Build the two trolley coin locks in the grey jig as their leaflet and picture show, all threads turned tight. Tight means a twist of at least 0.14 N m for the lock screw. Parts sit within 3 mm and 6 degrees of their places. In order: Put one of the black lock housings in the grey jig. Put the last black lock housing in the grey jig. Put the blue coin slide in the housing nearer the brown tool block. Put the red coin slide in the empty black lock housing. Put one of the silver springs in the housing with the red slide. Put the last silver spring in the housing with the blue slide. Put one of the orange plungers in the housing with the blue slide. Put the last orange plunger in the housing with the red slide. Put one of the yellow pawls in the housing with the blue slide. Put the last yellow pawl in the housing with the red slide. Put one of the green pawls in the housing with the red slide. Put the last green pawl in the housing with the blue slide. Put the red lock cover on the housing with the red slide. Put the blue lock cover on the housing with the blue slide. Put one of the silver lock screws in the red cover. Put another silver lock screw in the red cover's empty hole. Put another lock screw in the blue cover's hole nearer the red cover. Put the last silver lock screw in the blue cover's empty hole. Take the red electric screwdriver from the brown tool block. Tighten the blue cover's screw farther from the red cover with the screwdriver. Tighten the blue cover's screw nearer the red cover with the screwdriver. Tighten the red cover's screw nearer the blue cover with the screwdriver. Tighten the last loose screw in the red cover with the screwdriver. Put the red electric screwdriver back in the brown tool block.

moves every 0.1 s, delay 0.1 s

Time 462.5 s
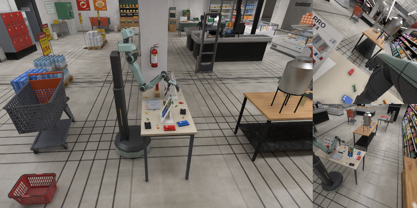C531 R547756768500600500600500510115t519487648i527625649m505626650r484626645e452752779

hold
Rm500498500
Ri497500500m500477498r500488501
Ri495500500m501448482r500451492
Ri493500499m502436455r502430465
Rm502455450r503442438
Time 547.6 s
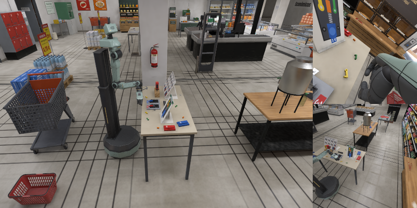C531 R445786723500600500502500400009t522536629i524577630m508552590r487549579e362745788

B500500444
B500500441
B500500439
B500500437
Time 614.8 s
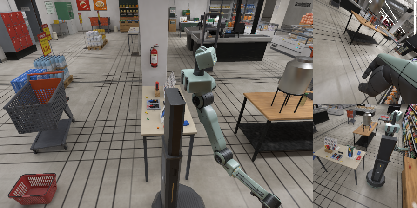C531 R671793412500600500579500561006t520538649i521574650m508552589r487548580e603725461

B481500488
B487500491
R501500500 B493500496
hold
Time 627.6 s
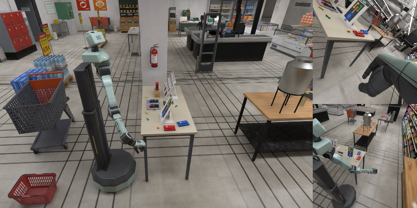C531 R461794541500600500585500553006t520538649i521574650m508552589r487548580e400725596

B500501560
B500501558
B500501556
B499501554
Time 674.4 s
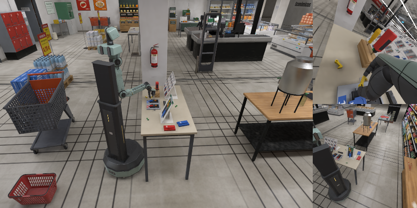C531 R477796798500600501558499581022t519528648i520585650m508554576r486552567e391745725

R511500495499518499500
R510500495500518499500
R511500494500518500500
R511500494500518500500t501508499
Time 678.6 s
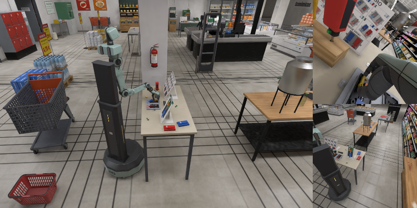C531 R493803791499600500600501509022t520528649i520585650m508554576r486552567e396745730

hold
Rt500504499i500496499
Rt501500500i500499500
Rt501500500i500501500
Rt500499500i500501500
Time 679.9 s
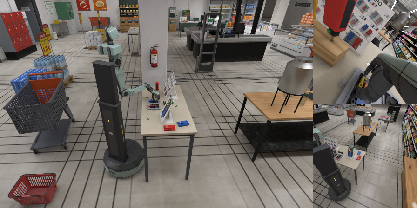C531 R493803791499600500600501509030t520522649i519590650m508553579r486551570e396745730

R500495500t499500500m500500507r501499507
R500494500m500500507r500499506
R500492500r500498505
R500489500
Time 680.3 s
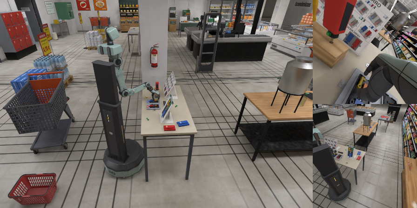C531 R493801791499600500600501509030t519522649i519590650m508553587r486550577e396745730

R499488501500501500500t500498500i500502500
R498489502500503500500r500500501
R494490504500506500500m499500501
R488491509500509500500
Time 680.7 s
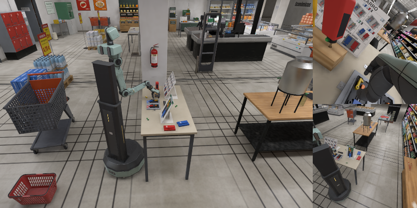C531 R492795792500600500600500504032t519521649i519592650m508553589r487548580e396744731

R482493514500512500500
R476496518500515500500
R473499520500517500500
R471500521499517501500
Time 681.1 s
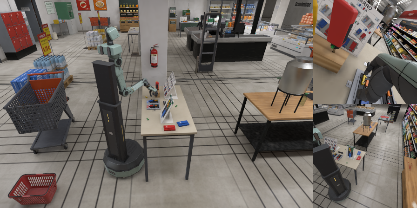C531 R484793798500600501599500485033t519520649i520592650m507553590r487548580e396744733

R470501522499518501500
R470500523500518501500
R470500522500518501500
R472500521500517501500
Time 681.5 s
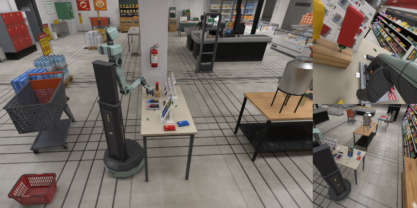C531 R469793809501600501589500455033t519520649i520592650m507553590r487548580e397743743

R475501519500515501500
R477502517499514501500
R481504514499512501500
R484506512500510502500
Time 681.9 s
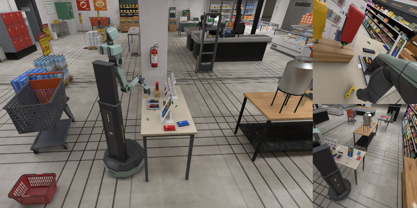C531 R460794815501600500579499439033t519520649i520592650m507553590r487548580e398741750

R488509508500508502500
R493511505500507501500
R497511502500505500500
R500509501
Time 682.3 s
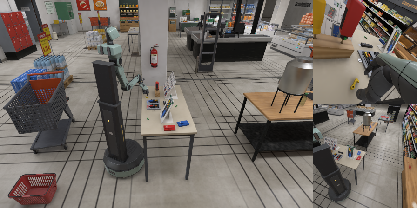C531 R455798819501600500570500429033t519520649i520592650m507553590r487548580e399738757

R500506500
hold
hold
hold
hold
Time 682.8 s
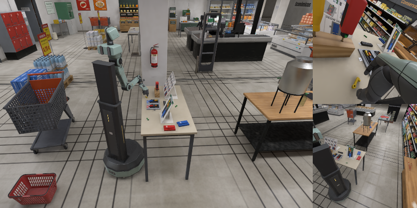C531 R455800819500600500570500429033t519520649i520592650m507553590r487548580e399738757

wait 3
R504501503
R507503506
R506509506
R503515504500499501500
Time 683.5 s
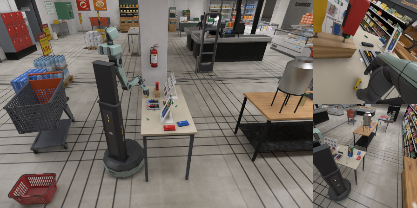C531 R457801820500600500570500429033t519520649i520592650m507553590r487548580e400737759

R501515501
R500512500501500500500
R500508500
R500505500
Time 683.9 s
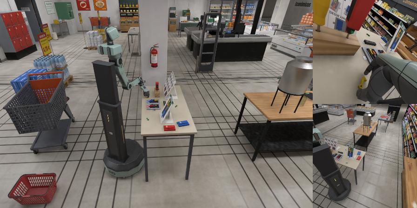C531 R458808821500600500571500429033t519520649i520592650m507553590r487548580e401737761

R500502500
hold
Rt500502500i500498500
Rt500505500i500495500
Rt500505500i500495500
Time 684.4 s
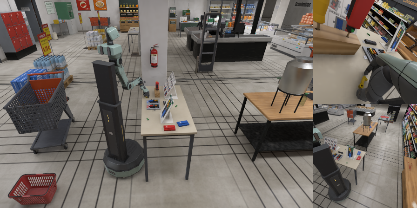C531 R458808821500600500571501429030t519522649i520590650m507553590r487548580e401737760

Rt500504500i500495500
Rt500504500i500495500
Ri500495500
Rt500499500i500498500
Rt500503499i500496499m500500499r500500499
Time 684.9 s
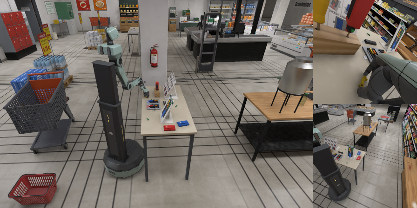C531 R458808821500600500571501429024t519526649i520586650m507553589r487548580e401737760

Rt501507498i501492498m501500496r500500496
Rt501508499
Rm500500496r500500496
Rt500508499m500500496r500500497
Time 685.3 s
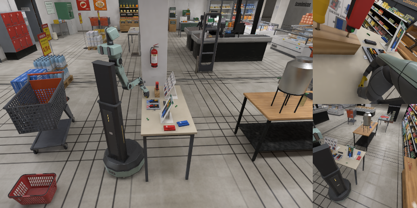C531 R458808821500600500571501429023t520526648i520584650m508553586r487549577e401737760

Rm500500496r500500497
Rm500500496r500501497
hold
Rm500500496r500501497
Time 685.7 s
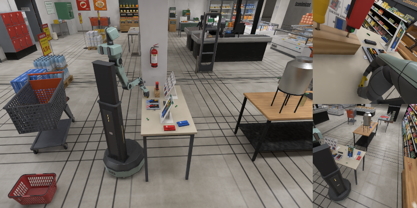C531 R458808821500600501571501429022t519527648i520584650m508553581r487549573e401737760

hold
Rm500501497r500501497
hold
R500499500
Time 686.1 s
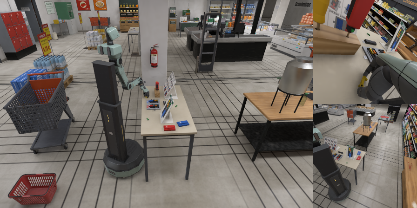C531 R458808821500600501571501429023t519527648i520584650m508553577r486550569e401737760

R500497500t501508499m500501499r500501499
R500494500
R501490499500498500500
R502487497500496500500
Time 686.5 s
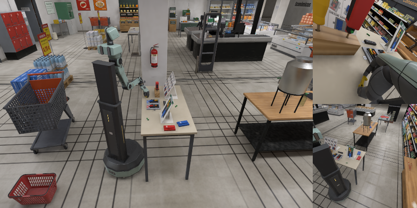C531 R458807821500600501571501429023t519527649i520584650m508554576r486551568e401737760

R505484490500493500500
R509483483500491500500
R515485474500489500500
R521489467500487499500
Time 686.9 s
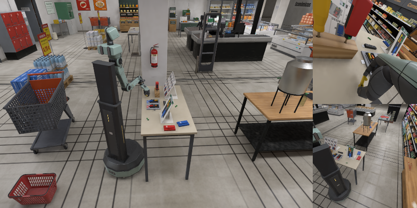C531 R460800817499600501577501437023t519527649i520584650m508555576r486551568e399739753

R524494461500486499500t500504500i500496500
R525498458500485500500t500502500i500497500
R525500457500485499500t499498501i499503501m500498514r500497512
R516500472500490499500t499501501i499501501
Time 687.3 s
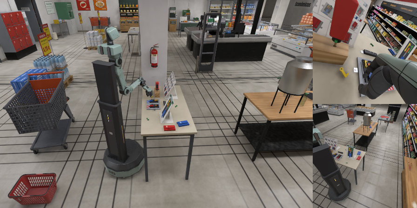C531 R470797800499600501589501455011t520535648i521576649m508555576r486551568e395744737

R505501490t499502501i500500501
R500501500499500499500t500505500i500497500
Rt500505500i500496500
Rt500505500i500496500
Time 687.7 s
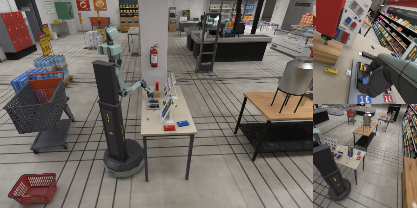C531 R474797793499600501593501463009t519537649i521577650m508552589r486548579e393745732

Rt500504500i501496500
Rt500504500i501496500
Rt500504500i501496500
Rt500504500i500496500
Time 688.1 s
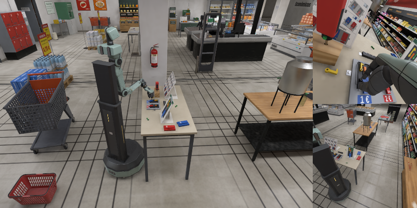C531 R474797793500600500593500463001t520542649i522572650m508552590r486548580e393745732

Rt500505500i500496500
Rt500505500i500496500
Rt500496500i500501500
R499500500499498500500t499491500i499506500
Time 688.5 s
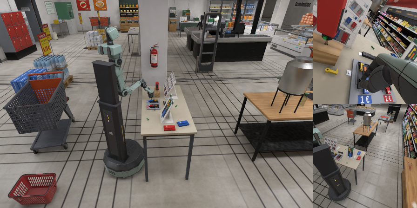C531 R474797793500600500593500463000t520548649i522567650m508553590r486548580e393745732

R497500500498495501500t500488500i499510500
R495500500497492501500t500488500i499511500
R494500500496490501500t500489500i498511500
R493499500495488501500t500489500i499511500
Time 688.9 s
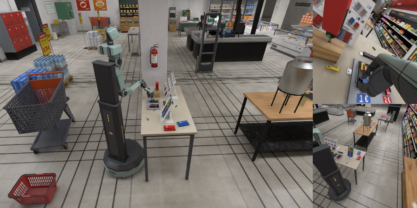C531 R473797793499600497595500470009t519536649i521576650m508553590r486548580e392745731

R492499500495486501500t500489500i499511500
R491501501494484501500t500490500i499509500
R492501501493484501500t500494500i500505500
R492500502493484501500i500502500
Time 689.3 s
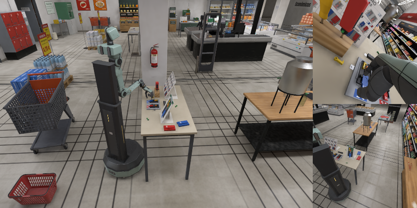C531 R469797793499599487600500494031t519522649i519591650m508553590r486548580e389745727

R492500503493483500500
R493500504493483499500
R494500504493483499500
R496500505494483499500
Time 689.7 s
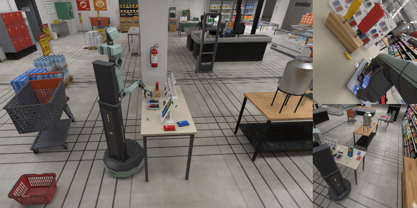C531 R466797794505597476598500519033t519520649i520592650m508553590r486548580e387745725

R497501506494484498500
R497501508494484497500
R498501509494483497500
R500500509494483497500
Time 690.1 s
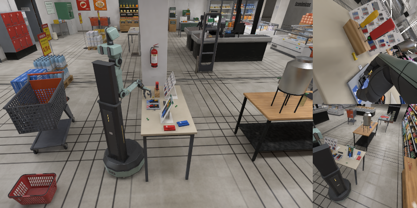C531 R465797796514594470591500541033t519520649i520592650m508553590r486548580e387745724

R502500510494483496500
R503501512495484496500
R504501513495484496500
R505500514495483495500
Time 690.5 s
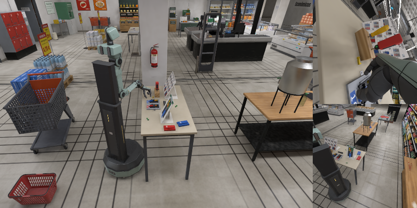C531 R467797801529589466576500565033t519520649i520592650m508553590r486548580e387745724

R506500515496483495500
R507501516497483495500
R508501516497483494500
R509502516497483494500
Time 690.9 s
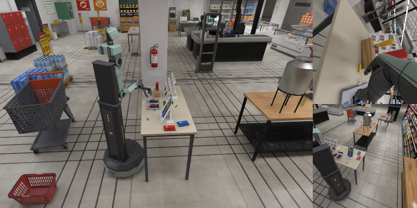C531 R470797808543585469559500581033t519520649i520592650m508553590r486548580e387745724

R509503516497484494500
R509503515498485494500
R509503514498485494500
R508504512499486494500
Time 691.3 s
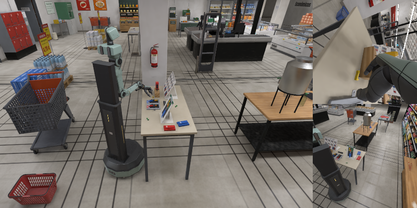C531 R475798816559578478534500594033t519520649i520592650m508553590r486549580e388745726

R506505509499488495500
R504505506499490496500
R502504504500491496500
R500505501500492497500
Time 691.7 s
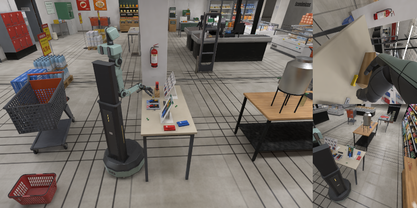C531 R478799820568573488517500598033t519520649i520592650m508553590r486549580e388745726

R500505499500494498500
R500506500
R500507500
R500504500500499500500
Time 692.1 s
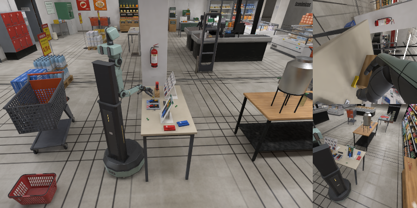C531 R478802820570571493510500599033t519520649i520592650m508553590r486548580e388745725

R500501500
hold
hold
hold
hold
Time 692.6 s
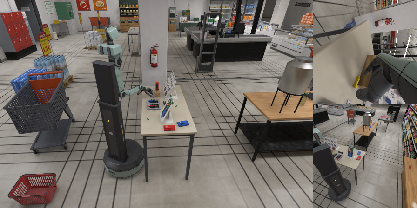C531 R478803820570571493509500600033t519520649i520592650m508553590r486549580e388745725

hold
R505502500
R510505500
R508509500500499500500
R502513500
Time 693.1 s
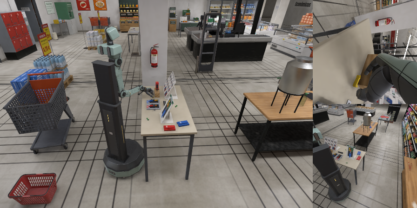C531 R481805820570571494509500600033t519520649i520592650m508553590r486549580e389745727

R499511500
R499507500
hold
hold
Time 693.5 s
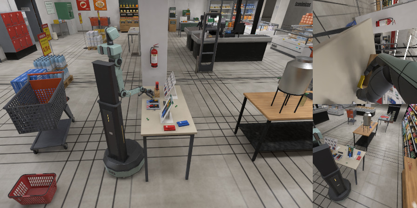C531 R480808820570571494509500600033t519520649i520592650m508553590r486549580e390745727

hold
Rt500505500i500496500
Rt500506500i500495500
Rt500506500i500495500
Rt500505500i500495500
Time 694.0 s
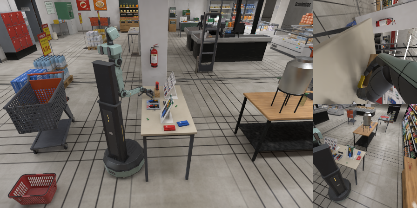C531 R480808820570571494509500600027t519524649i520589650m508553590r486549580e390745727

Rt500504500i500495500
Rt500500499i500499500
Rt500504499i500496499m500500499r500500499
Rt501508498i501492498m500499496r500500496
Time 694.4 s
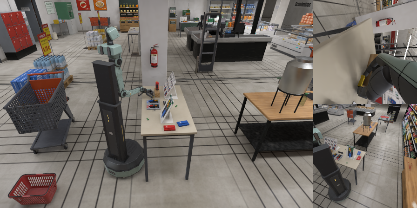C531 R480808820570571494509500600023t519527648i520586650m508553589r486549579e390745727

hold
Rm500500496r500500496
Rm500500496r500500497
Rm500500496r500500497
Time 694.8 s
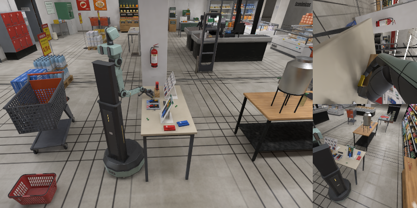C531 R480808820570571494509500600022t520528648i520585650m508552585r487549575e390745727

Rm500500496r500501497
hold
Rt500507499m500500496r500501497
hold
